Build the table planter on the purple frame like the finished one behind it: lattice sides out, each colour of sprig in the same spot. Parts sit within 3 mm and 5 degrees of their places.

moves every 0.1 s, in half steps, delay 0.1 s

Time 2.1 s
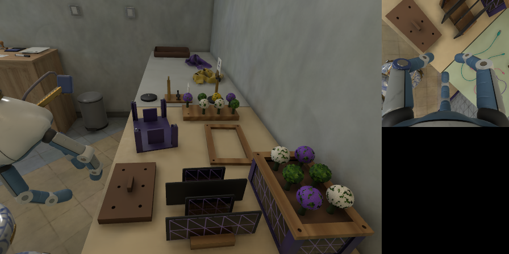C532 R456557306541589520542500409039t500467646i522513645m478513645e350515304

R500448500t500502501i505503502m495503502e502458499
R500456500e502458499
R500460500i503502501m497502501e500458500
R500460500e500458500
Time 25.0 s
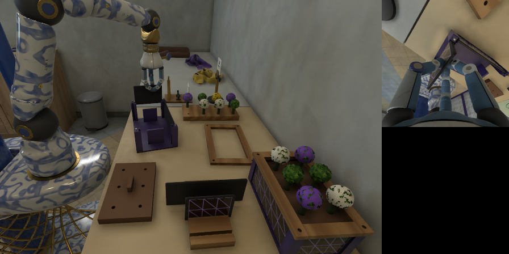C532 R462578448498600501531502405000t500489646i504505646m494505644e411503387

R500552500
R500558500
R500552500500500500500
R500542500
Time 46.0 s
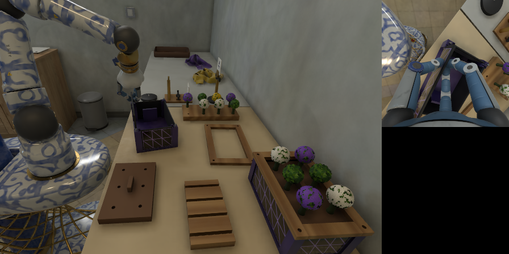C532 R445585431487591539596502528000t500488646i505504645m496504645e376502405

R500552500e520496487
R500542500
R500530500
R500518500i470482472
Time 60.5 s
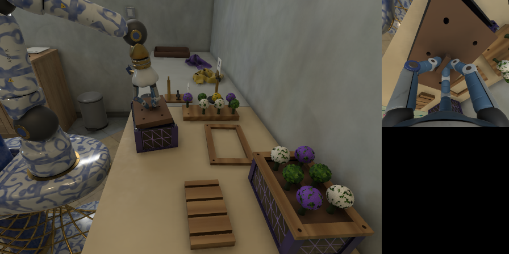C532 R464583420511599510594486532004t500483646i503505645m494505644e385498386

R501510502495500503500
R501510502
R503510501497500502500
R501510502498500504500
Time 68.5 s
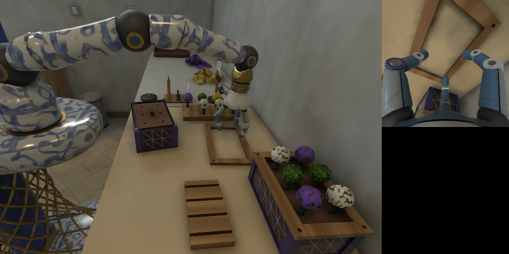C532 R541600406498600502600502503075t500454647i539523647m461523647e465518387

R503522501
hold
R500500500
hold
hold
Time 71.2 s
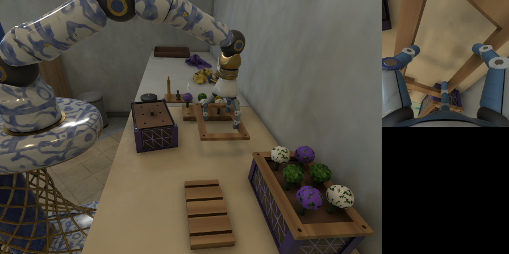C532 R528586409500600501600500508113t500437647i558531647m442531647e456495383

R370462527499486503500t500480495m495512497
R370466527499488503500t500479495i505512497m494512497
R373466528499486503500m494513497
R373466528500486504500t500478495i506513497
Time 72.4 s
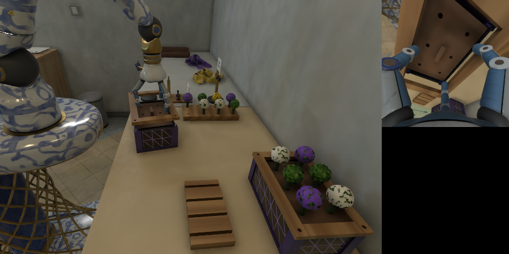C532 R468581422500600500596500529113t500438647i558532647m442532647e421463384

Ri508517496m492517495
Rt500473493
Rm491518495
Rt500473492i508517495
Rt500472492i508518495m491518495
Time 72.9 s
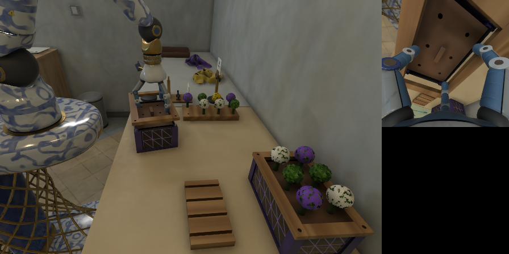C532 R468581422499600501596500529113t500439646i558533647m442533647e422463384

Ri509518495m491519495
hold
R500500500t500471492m490519494
R500504500i509518494
R498508501498500501500
R498510501t500470492i510518494
R498510501t500470491m489520494
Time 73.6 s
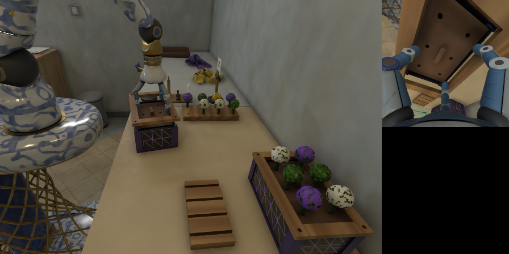C532 R468582422499600500596501529113t500439646i558533647m442533647e422464384

R498510501501500502500i510519494
R500510500
R500510500t500469491i511518494
R500510500i511518494m489519493
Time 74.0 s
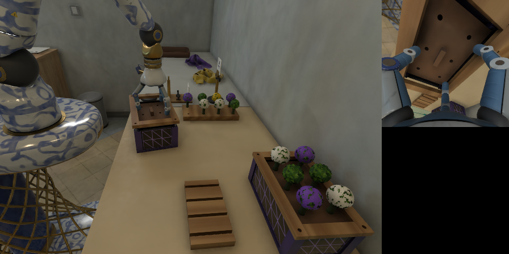C532 R467585422498600500596502529114t500439646i558534647m442534647e425465385

R500510500
R500512500m488520493
R500512500i512518494
R500510500
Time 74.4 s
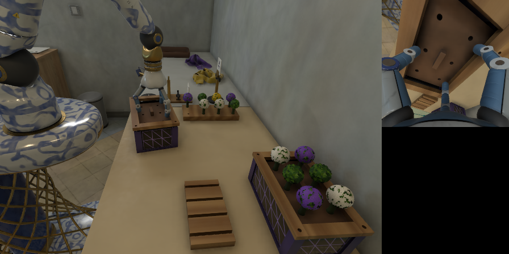C532 R467587422498600500596501529114t500439646i558534647m442533647e426466385

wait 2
Ri512519494
hold
Rt500468491i513519494m487520493
hold
Rt500477495i509514495m491515495
Rt500500501i497501499m503501499
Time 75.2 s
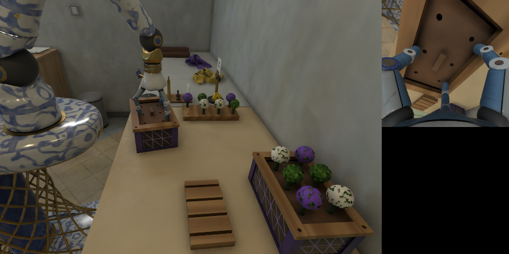C532 R467589422499600501596501529114t500440646i558534647m442534647e427466385

R502498499t500509501i492496500m510495500
Ri490494500m511494500
Rt500507500i490493500m511493501
R498494501t500503500i490494500m511493500
R498486501i490494500m510494500
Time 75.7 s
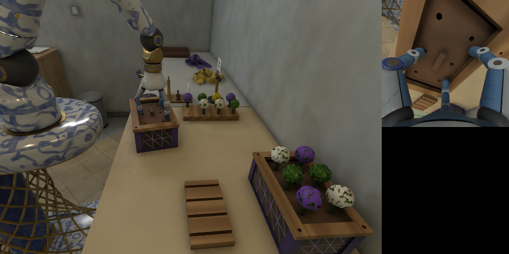C532 R467588422498600500596502529094t500448647i549529647m452528646e427466385

R500472500t500503500i496497500m504497500
R502458499t500505500i496497500m504498500
R508436495499498498500t500499500i496498500m504498500
R520416487500494496500t500511499i479488496m520489496
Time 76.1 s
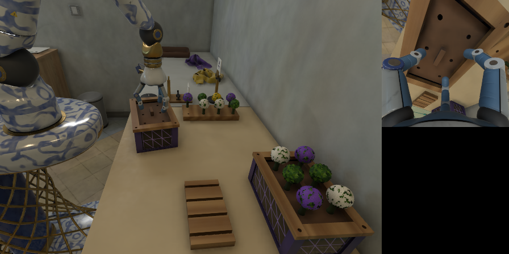C532 R467583422498600500596501529080t500451647i542524647m460523647e423464384

R541416471498488494500t500503500i498499500m501499500
R568430454498480489500t500504499
R584446443499476487500t500499500
R591456438497474485500
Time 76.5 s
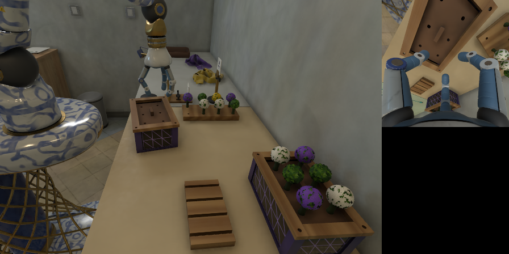C532 R476566416504600500592497538066t500456647i534520646m466520646e414460381

R593460437496474483500m498501500
R593462437496474483500
R592462436494474483500
R593462437494474483500
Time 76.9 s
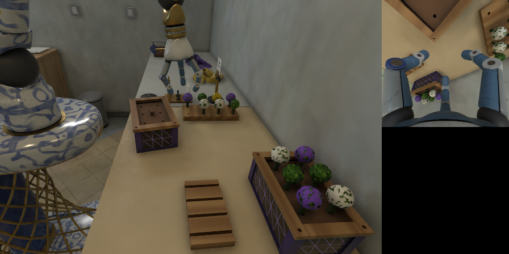C532 R497557403515599500582487555072t500455646i538522647m462522647e418462377

R584464443492476484500
R576468448493478485500
R559476459494484487500
R542484473496488491500e514510481
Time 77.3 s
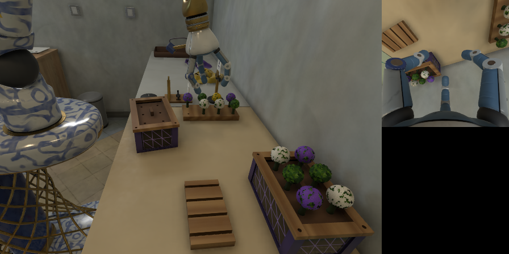C532 R515549390526597500569482570072t500455647i538522647m462522647e424465372

R522490486
hold
R500500500499500498500
hold
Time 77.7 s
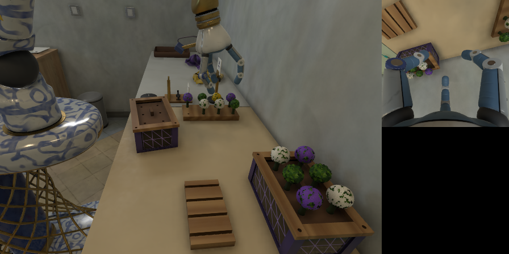C532 R521547386530596500564480574072t500455647i538522647m462522647e426466369

hold
B500502500
B500508500
B500516500
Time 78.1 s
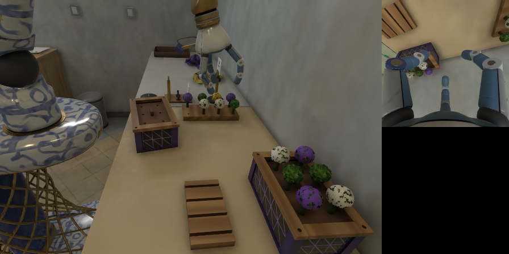C532 R521547386530595499564480574072t500455647i538522647m462522647e426466370

B499524500
B499530500
B499536500
B499541501
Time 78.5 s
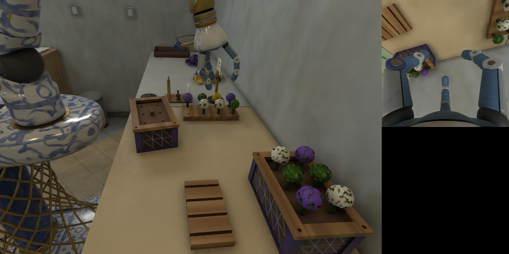C532 R520547397530595499564480574072t500455647i538522647m462522647e424466383

B499546501
B499550500
B499552500
B499553500
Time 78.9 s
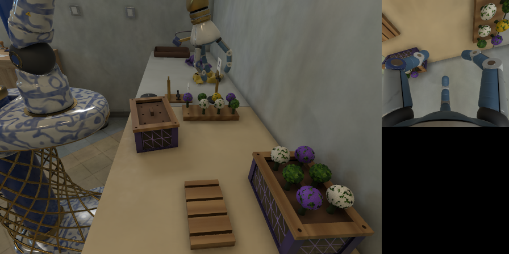C532 R518547415530595499564480574072t500455647i538522647m462522647e422466398

B499553501
B499553500
B499551500
B499547500
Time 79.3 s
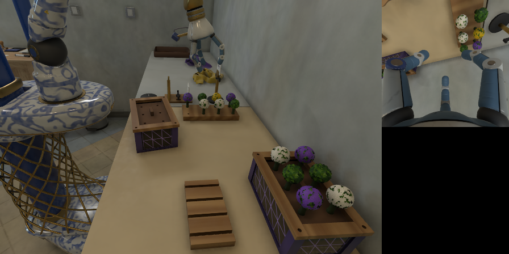C532 R515547438530595499564480574072t500455647i538522647m462522647e419466421

B500543501
B500538501
B499533500
B499526500
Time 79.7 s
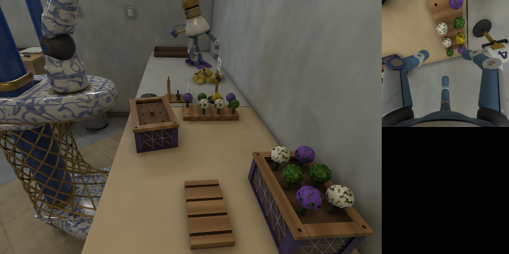C532 R513547458530595499564480574072t500455647i538522647m462522647e417466440

B500519500
R502500499 B500511500
hold
hold
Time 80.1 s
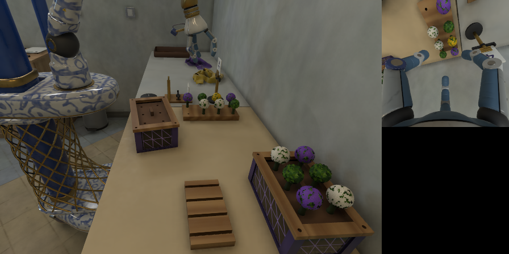C532 R512547467530595499564480574072t500455647i538522647m462522647e416466449

hold
hold
hold
hold
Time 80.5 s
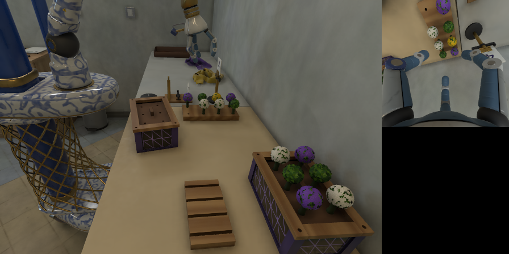C532 R512547466530595499564480574072t500455647i538522647m462522647e416466449

hold
R500508500e500508500
R500522500e500522500
R500536500e500536500
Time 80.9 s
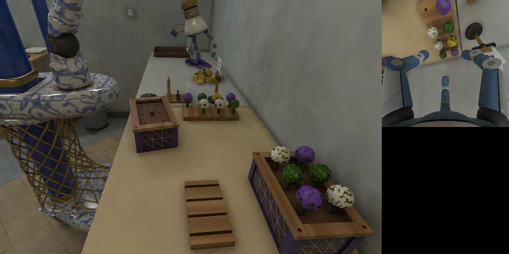C532 R512549466530595499564480574072t500455647i538522647m462522647e416468449

R500548500e502542499
R500552500e502542499
R500546500e500540500
R500538500e500540500
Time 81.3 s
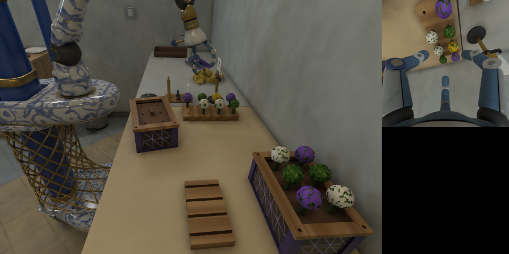C532 R512559466530595499564480574072t500455647i538522647m462522647e417475449

R500536500e498540501
R499538498e498540501
R500540500e500540500
R500540500e500540500
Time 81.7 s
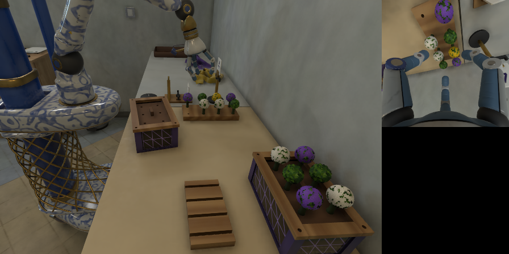C532 R512567466530595499564480574072t500455647i538522647m462522647e417484449

R500540500e500540500
R500538500e499540498
R500530500e497540499
R500518500e496530500
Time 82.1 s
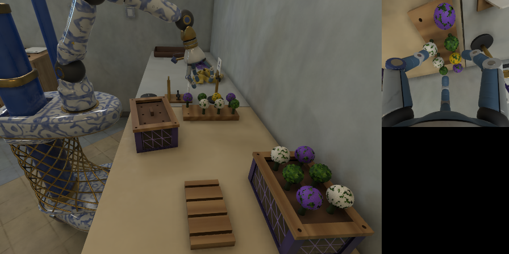C532 R512576466530595499564480574072t500455647i538522647m462522647e417495449

hold
hold
hold
hold
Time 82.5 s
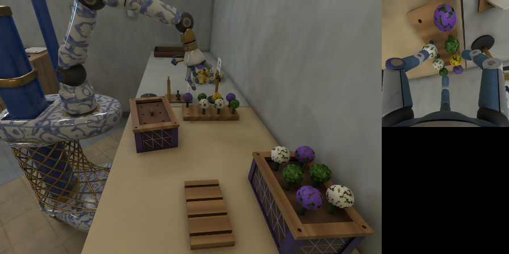C532 R512577466530595499564480574072t500455647i538522647m462522647e416497449

hold
R512504492499496498500
R526510481497492495500
R544516469495486492500
R554520462493482490500
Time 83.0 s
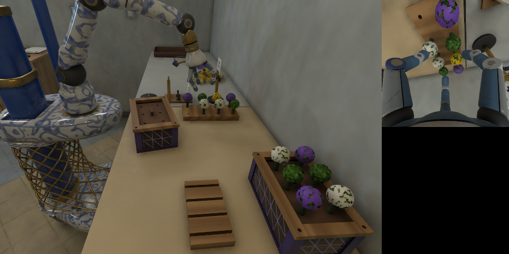C532 R516578464532595499560480577072t500455647i538522647m462522647e420499447

R557528463493484490500
R551532469495486489500
R536530482
R521524491498496497500
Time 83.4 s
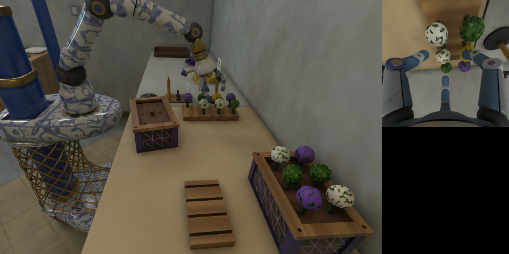C532 R527584456539592500550479584073t500456647i538522647m462522647e426505443

R509514499
R503504501499500498500
hold
R500500500
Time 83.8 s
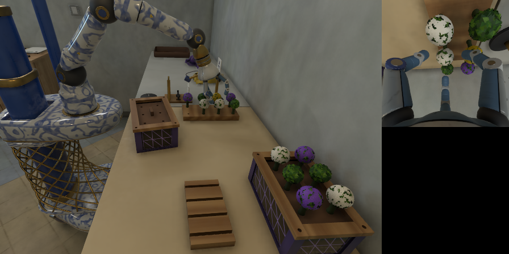C532 R529587456540592499549479585073t500456647i538522647m462522647e428506443

hold
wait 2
R509514499t500506500i495497500m505497500
R516528499t500511500i490494500m510494500
R519534500t500512500i489494500m510494500
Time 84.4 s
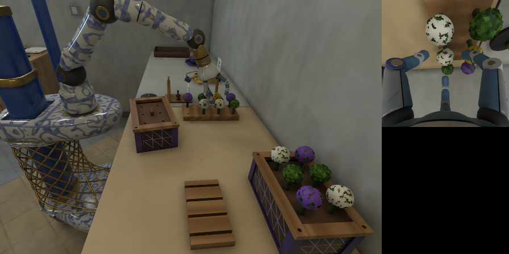C532 R531589456540592499549479585068t500458647i537521647m464521647e430508443

R516532499t500512500i489494500m510494500
R513526499t500503499i496498499m504498499
R509520499t500501500i499499500m501499500
R504510500t500501500i499499500m501499500
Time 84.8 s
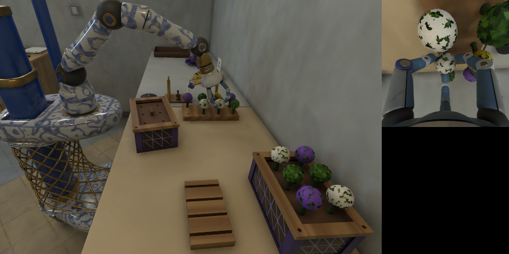C532 R534595455540592499549479585045t500470646i526515646m474515646e434511443

Rt500505499i494497498m505497498
Rt500501500i498499500m501499500
Rt500501500i498499500m502499500
R500498500t500504499i494497498m505497499
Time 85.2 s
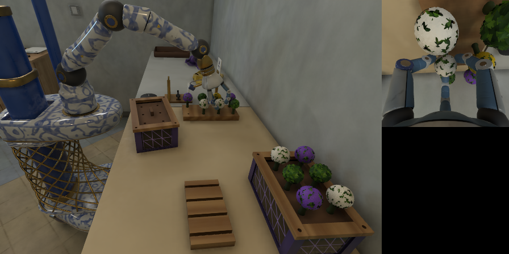C532 R534596455540592499549479585043t500470646i525515646m474515646e434511443

R500486500t500508497i490494496m510495496
R499468498t500507498m509495497
R495440496i492495497m508496497
R486420490m507496498
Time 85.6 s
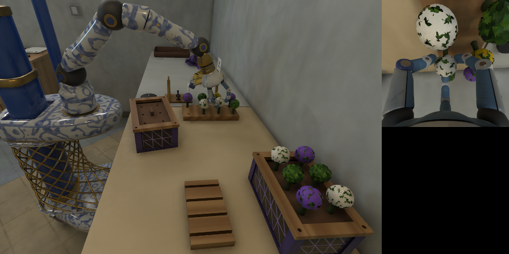C532 R534593455540592499549479585040t500472646i524514646m476514646e433511443

R460418468i493496498m506496498
R434426445500498500500t500505498
R414444430500496500500
R404462422501496502500
